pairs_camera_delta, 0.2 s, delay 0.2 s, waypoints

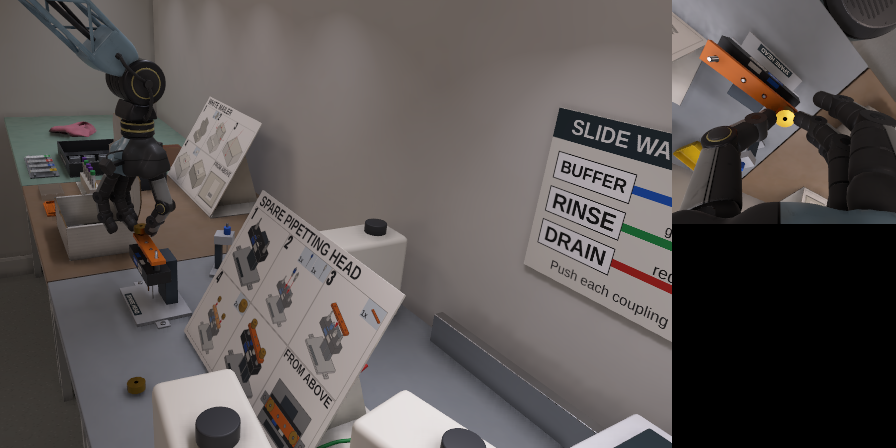R -386 -3 1107, -9 93 36, -93 -20 30, 21, tips 0 -22 176, 30 46 178, 0 22 177, -30 46 178. Camera 592, 8 -93 -37

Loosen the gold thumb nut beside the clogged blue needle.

position x=+1 y=-1 z=+0 rotation rx=+4.0 ry=-42.6 rz=-16.8 grip=-15 thumb thumb_x=+0 thumb_y=+13 thumb_z=-5 index index_x=+0 index_y=+0 index_z=+0 middle middle_x=+0 middle_y=-17 middle_z=-6 ring ring_x=+0 ring_y=+0 ring_z=+0
